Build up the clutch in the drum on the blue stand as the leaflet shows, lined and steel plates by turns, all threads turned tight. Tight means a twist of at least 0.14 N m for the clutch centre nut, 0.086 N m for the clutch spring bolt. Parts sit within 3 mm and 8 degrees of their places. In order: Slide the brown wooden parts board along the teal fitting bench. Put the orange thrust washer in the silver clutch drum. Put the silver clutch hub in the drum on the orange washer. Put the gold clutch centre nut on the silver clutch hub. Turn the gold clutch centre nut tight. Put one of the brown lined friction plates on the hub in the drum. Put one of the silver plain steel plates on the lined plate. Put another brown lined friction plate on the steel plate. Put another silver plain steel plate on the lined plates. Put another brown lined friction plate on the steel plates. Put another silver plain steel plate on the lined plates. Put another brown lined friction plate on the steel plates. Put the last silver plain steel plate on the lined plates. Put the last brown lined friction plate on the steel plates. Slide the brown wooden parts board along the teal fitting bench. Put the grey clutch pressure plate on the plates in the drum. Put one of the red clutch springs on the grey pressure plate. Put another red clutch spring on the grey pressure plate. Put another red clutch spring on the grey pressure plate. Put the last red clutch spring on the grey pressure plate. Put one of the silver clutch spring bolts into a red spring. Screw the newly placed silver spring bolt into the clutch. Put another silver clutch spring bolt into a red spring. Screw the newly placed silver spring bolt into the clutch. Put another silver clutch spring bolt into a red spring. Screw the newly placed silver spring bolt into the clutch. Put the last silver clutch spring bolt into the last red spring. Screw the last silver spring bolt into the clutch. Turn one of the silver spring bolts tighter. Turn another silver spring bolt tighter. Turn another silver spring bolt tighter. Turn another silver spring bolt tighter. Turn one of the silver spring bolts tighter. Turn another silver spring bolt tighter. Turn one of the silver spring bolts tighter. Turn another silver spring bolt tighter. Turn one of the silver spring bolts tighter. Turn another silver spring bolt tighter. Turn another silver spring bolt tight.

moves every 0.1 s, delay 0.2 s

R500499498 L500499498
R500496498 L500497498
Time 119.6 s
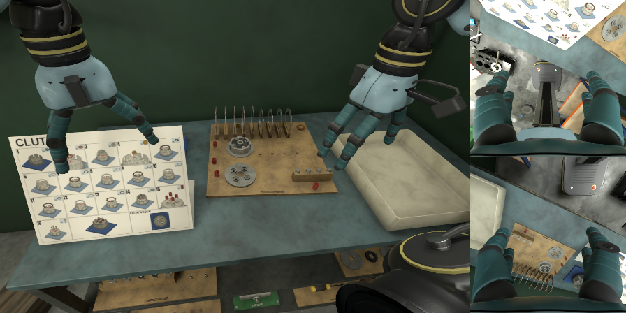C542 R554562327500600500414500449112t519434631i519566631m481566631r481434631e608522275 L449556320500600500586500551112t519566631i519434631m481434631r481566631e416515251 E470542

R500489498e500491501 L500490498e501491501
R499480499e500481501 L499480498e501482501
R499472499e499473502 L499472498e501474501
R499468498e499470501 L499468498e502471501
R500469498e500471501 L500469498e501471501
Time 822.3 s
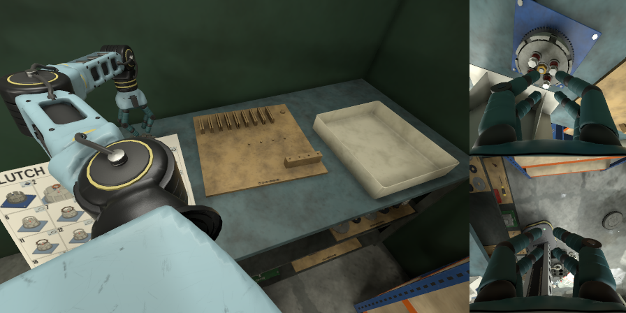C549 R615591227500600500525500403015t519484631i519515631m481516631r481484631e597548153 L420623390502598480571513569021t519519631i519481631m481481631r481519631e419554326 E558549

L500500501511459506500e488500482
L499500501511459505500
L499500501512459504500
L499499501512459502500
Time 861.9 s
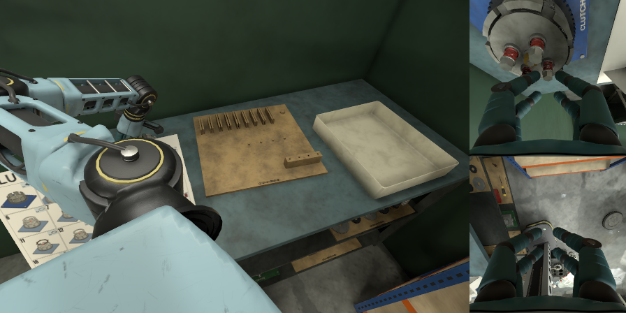C549 R616591227500600500525500403015t519484631i519515631m481516631r481484631e597549153 L410630380451587502496500400021t519518631i519481631m481482631r481518631e412548315 E558549

L500500496500456500500
L501500495500437500500e518517531
L502500495500430500500t500495500i500506500m500504500r500496500e521518531
L504499495500427500500e521516528
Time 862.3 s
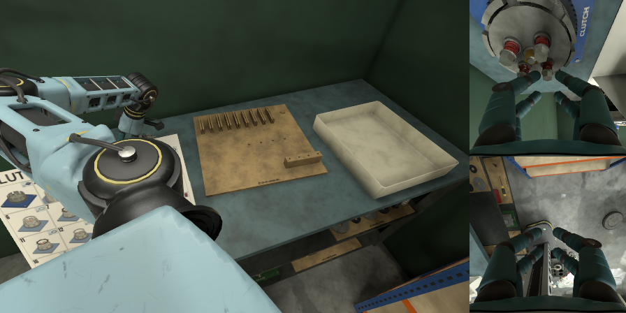C549 R616591227500600500525500403015t519484631i519515631m481516631r481484631e597549154 L410629379454588485530500405020t519518631i519482631m481482631r481518631e414551320 E558549

L505498495500430500500t500495500i500506500r500496500e519515524
L503498496500448501500t500500499i500501499m500504500r500496500
Li500501499m500504500r500496500
L501499498m500504500r500496500
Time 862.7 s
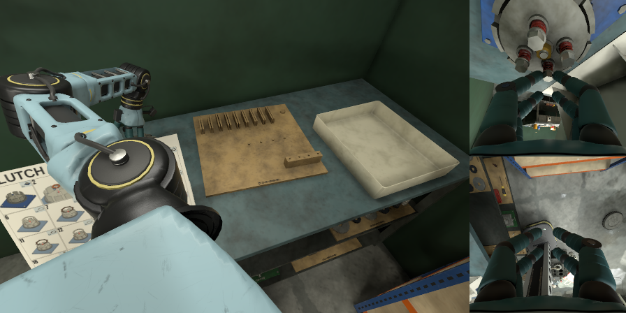C549 R615591227500600500525500403015t519484631i519515631m481516631r481484631e597548153 L412629377476588458586500450013t519515632i519485632m481486631r481514631e420555328 E558549

L501499498500496500500m500504500r500496500
Lt500501500m500504500r500496500
L500499499m500504501r500496501
Lm500504500r500496500
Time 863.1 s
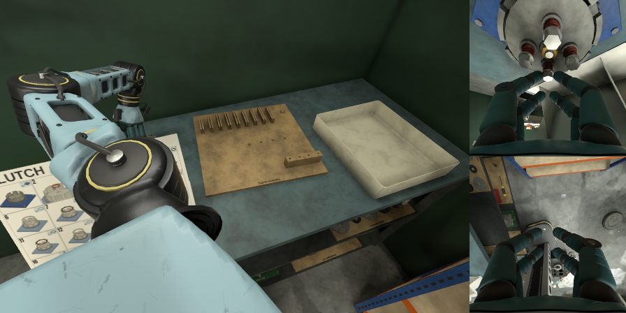C549 R615591226500600500525500403015t519484631i519515631m481516631r481484631e597548153 L412629377480587455591500460015t519516631i519485631m481490631r481510631e421556329 E558549

Li500501500m500505500r500496500
Lt500495499i500509497m500507496r500492496
Lm500507496
Lt500495499i500510497m500507496r500492496
Li500509497
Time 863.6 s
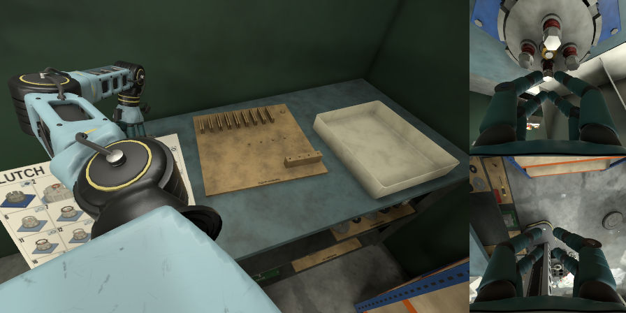C549 R616591227500600500525500403015t519484631i519515631m481516631r481484631e597548153 L412629377480587455591500459012t519515630i519486631m481494631r481506631e421556329 E558549

Lt500497499
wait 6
L500500498500501500500
L499500498500505500500
L499500499500511500500
L499500499500515500500
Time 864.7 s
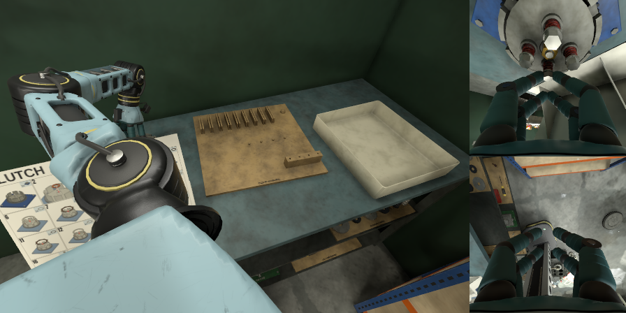C549 R616591227500600500525500403015t519484631i519515631m481516631r481484631e597548153 L412629377480587456591500458010t519514630i519488631m481494630r481506630e421556329 E558549

L499500499500516500500
L499500499500512500500
hold
Lt500496499i500509496m500509496r500492496
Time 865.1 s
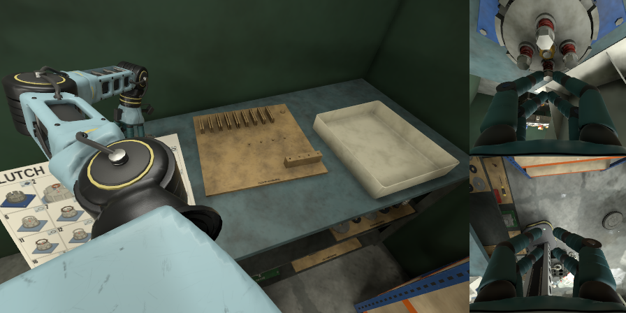C549 R616591227500600500525500403015t519484631i519515631m481516631r481484631e597548154 L412629377473587459584500445010t519513630i519488631m481494630r481506630e420555328 E558549

Li500511496m500510496r500490496
L500500499500501500500t500495498i500512495m500511495r500489495
Lt500494498i500513495m500512494r500488494
L500500499500502500500t500493497i500514494m500513493r500487493
L500500499500507500500t500492497i500515493m500515492r500485492
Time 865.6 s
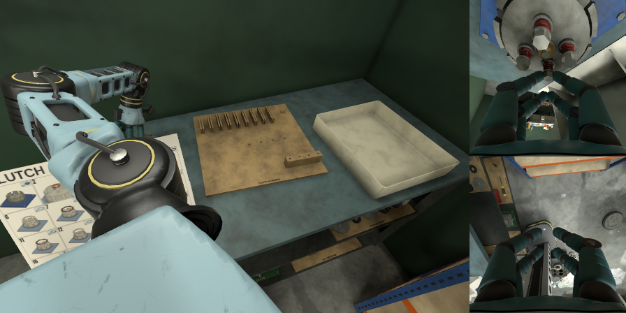C549 R616591227500600500525500403015t519484631i519515631m481516631r481484631e597548154 L412629377472587460582500443009t519513630i519488631m481494630r481506631e420554328 E558549

L499500499500513500500i500517493m500516492r500484492
L499500499500518499500t499491497i500518492m500517491r500483491
L499500500500520499500t499490496i500519491m500518490r500482490
L499500500500516500500i500520490m500519490r500481490
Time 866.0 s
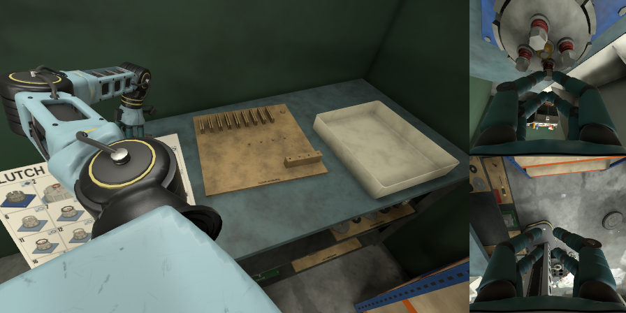C549 R616591227500600500525500403015t519484631i519515631m481516631r481484631e597548153 L411629378468587463576500435008t519513630i519488631m481494630r481505630e419554327 E558549

L499499499500510500500t500489496i500522489m500520489r500480489
Lt500489495i500523488m500521488r500479488
L500500499t500488495i500524487m500522487r500478487
Lt499487494i500525486m500523486r500477486
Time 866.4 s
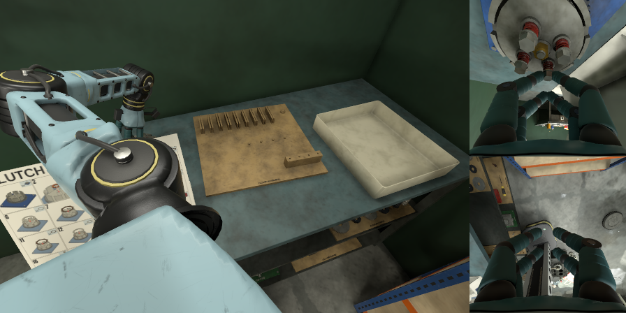C549 R616591227500600500525500403015t519484631i519515631m481516631r481484631e597548153 L411629378464587468567500425008t519512630i519488631m481495630r481505630e418553325 E558549

Lt499486494i500526485m500524485r500476485
L500500499500501500500i500527484m500525484r500475484
L500500499500504500500t499485493i500528483m500526483r500474483e499502498
L500499499500508500500i500529483m500527482r500473482e497501496
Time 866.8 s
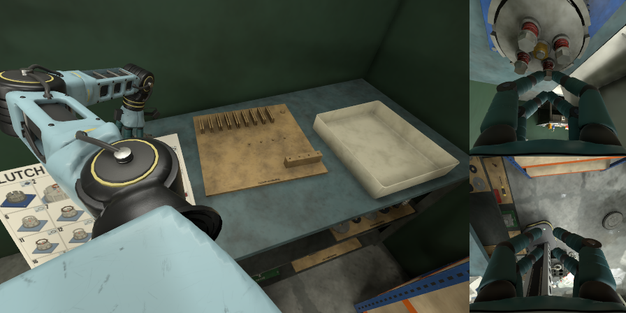C549 R616591227500600500525500403015t519484631i519515631m481516631r481484631e597548154 L411629378463587468566500425008t519512629i519488631m481495630r481505630e418553326 E558549

Lt499484492i501530482m500528481r500472481
Lt499483492i501531481m500529480r500471480
Lt499482491i501532479m500530479r500470478
L500499499i501533478m500531478r500469478
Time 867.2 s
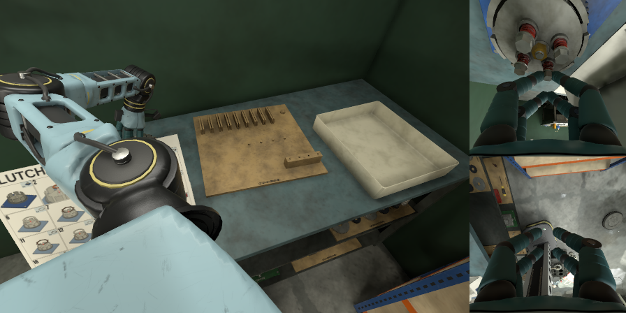C549 R616591227500600500525500403015t519484631i519515631m481516631r481484631e597549153 L411630378461587470562500421007t519512629i519488631m481495630r481505630e418553324 E558549

Lt499481490i501534477m500531477r500468476
hold
L500499499500502499500
L499499499500507500500
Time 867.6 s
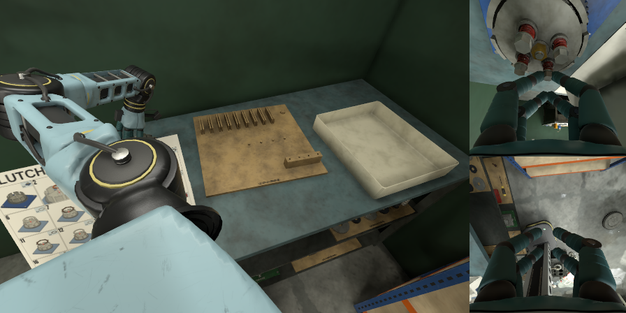C549 R616591227500600500525500403015t519484631i519515631m481516631r481484631e597549153 L411630378461587470561500421007t519512629i519488631m481495630r481505630e418553324 E558549

L499499500500512500500
L499499499500511500500
hold
L500500499
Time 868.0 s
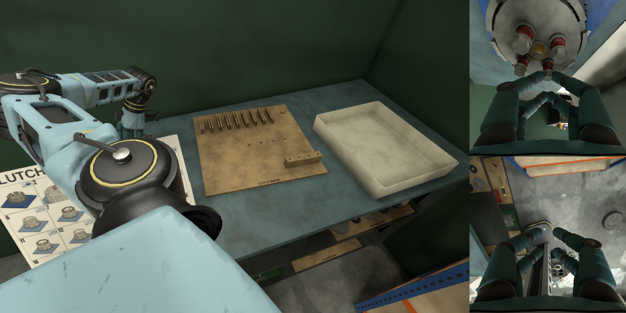C549 R616591227500600500525500403015t519484631i519515631m481516631r481484631e597549153 L411630378459587474554500416007t519512629i519488631m481495630r481505630e417553324 E558549

hold
hold
L500499499500509500500
L499499500500515500500
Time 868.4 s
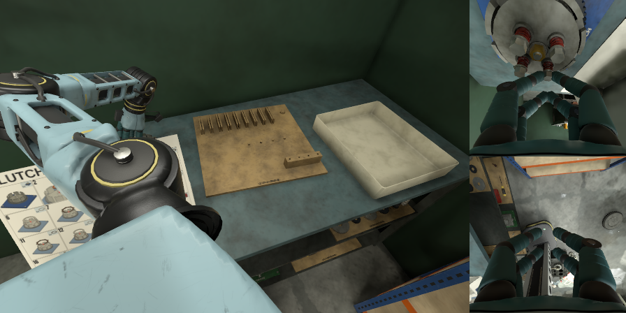C549 R616591227500600500525500403015t519484631i519515631m481516631r481484631e597549153 L411630378458587475552500415007t519512629i519488631m481495630r481505630e417553323 E558549

L499499500500515500500e494499492
hold
hold
hold
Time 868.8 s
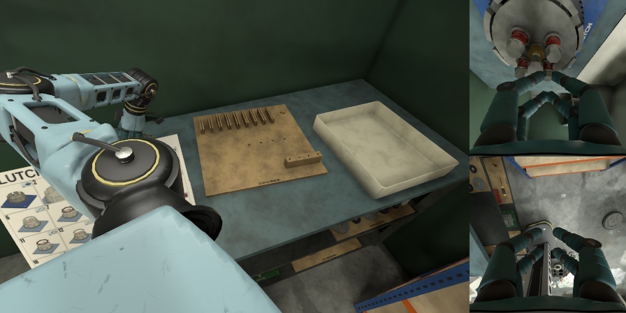C549 R616591227500600500525500403015t519484631i519515631m481516631r481484631e597549153 L410630379455587481541501409007t519512629i519488631m481495630r481505630e415552321 E558549

hold
L500499499500507499500
L500499500500512499500
L500499500500512500500
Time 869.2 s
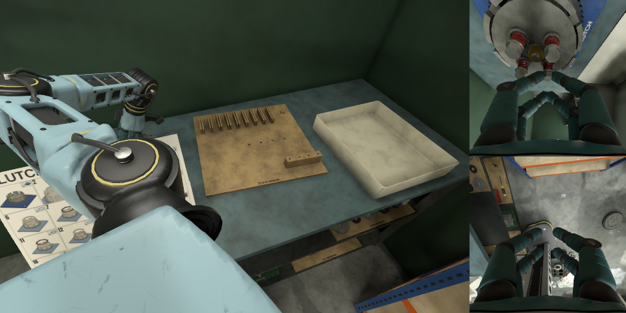C549 R616591227500600500525500403015t519484631i519515631m481516631r481484631e597549153 L410629379455587482539501408007t519512629i519488631m481495630r481505630e415552321 E558549

L500499499500508500500
L500499499
hold
hold
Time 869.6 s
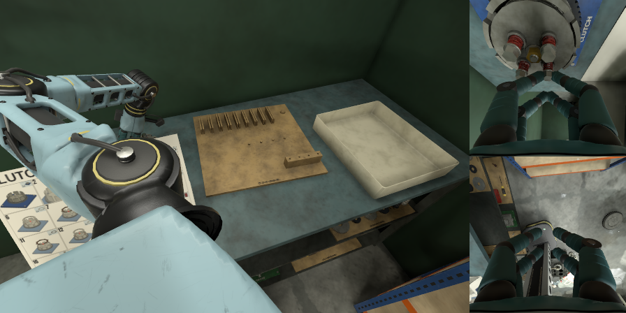C549 R616591227500600500525500403015t519484631i519515631m481516631r481484631e597549153 L410629379453587486529501404007t519512629i519488631m481495630r481505630e414551320 E558549

L500499499500507500500
L500499500500512500500
L500499500500512500500
hold
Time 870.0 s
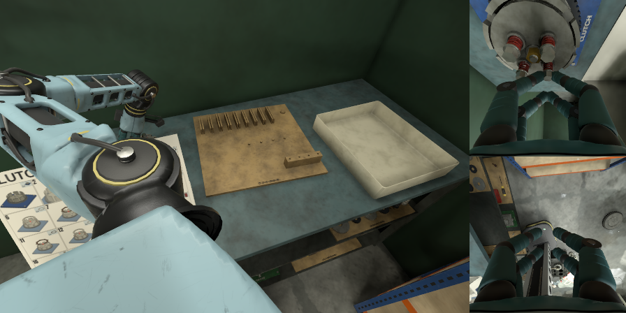C549 R616591227500600500525500403015t519484631i519515631m481516631r481484631e597549153 L410629379453587488525501403007t519512629i519488631m481495630r481505630e414550319 E558549

Lt500482491
hold
hold
L500500499500507500500t499482491i501535476
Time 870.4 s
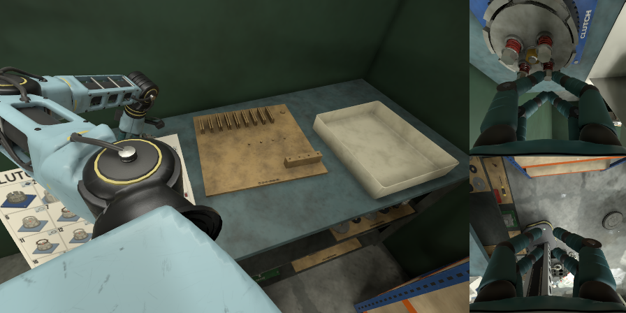C549 R616591227500600500525500403015t519484631i519515631m481516631r481484631e597549153 L410629380452587491519501402007t520512629i519488631m481495630r481505630e414550318 E558549

L500500500500512500500e496500493
L500500500500512500500
hold
hold
hold
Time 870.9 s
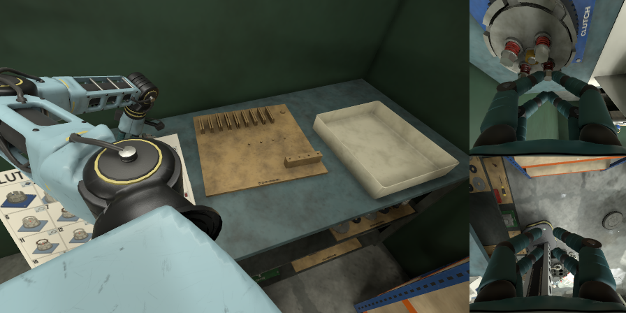C549 R616591227500600500525500403015t519484631i519515631m481516631r481484631e597549154 L410629380451587496509501400007t520512629i519488631m481495630r481505630e413549317 E558549

hold
hold
L498499498t499486494i501528484m500525484r500475484
L498498498t500495498i500510496m500509496r500491496
Lt500501500i500499500m500499500r500501500
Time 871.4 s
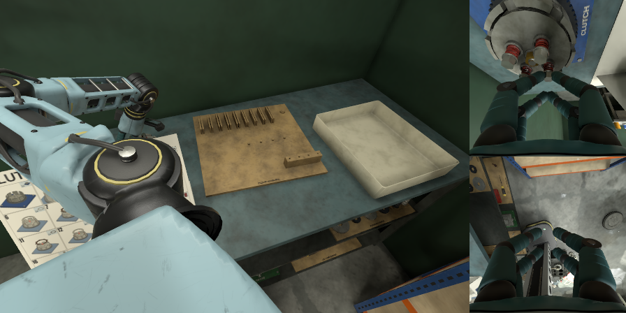C549 R615591227500600500525500403015t519484631i519515631m481516631r481484631e597548153 L410629380451587497507501400009t519513629i519488631m481494630r481505631e412549316 E558549

Lt500503500i500497500m500497500r500503500
Lt500505500i500495500m500495500r500505500
L499497499
L500488499501498499500t500502500
L501479500503495499500t500499500m500493500r500508500
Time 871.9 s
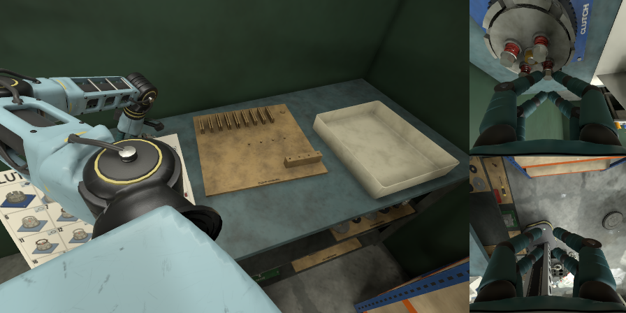C549 R615591227500600500525500403015t519484631i519515631m481516631r481484631e597548153 L410629380451587497507500400017t519517630i519484631m481490630r481509631e412549316 E558549

L502476500509486497500t500499501i500499500m500493500r500508500
L502480500515477496500t500500501i500499500m500493500e494502488
L503486500519469494500t500501501e493508486
L503491500521465493500e493510485
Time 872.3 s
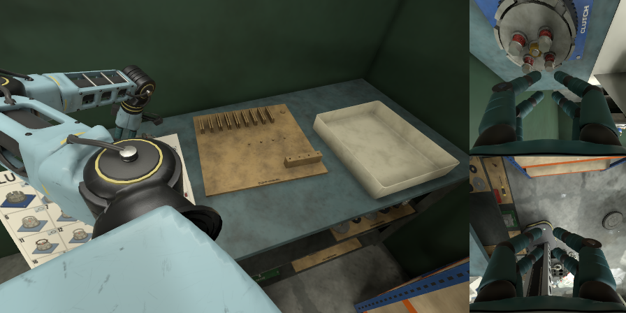C549 R616591227500600500525500403015t519484631i519515631m481516631r481484631e597548153 L411623380454589498518507402018t519517630i519482631m481484631r481517631e411548314 E558549

L504494500521463492500e494511487
L504495501521463492500t500501500e495511487
L505495501520462492500e495511487
L504496501519462491500e496511489
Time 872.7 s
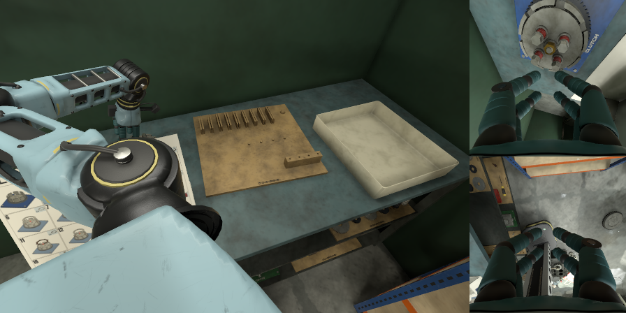C549 R616591227500600500525500403015t519484631i519515631m481516631r481484631e597549153 L412621381461592502554525420020t519518631i519482631m481482631r481518631e409552309 E558549

L504496501519462490500e496511488
L504497501518462490500e497512490
L504497501517462490500e497514488
L504498501516461489500e498515490
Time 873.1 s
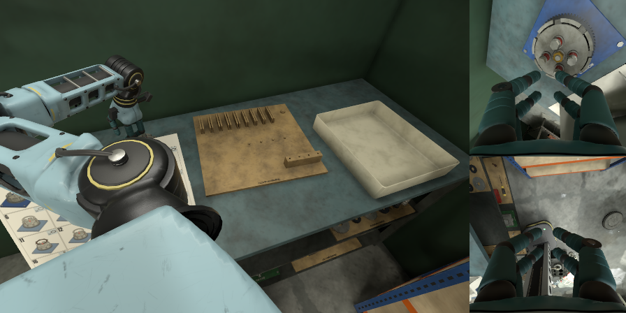C549 R616591227500600500525500403015t519484631i519515631m481516631r481484631e597548153 L414619382468595507583531454020t519518631i519482631m481482631r481518631e408555306 E558549

L504499500515461489500e498515489
L505499500515461488500e499516490
L504499500514461488500e499516489
L505499501513460487500e500516491
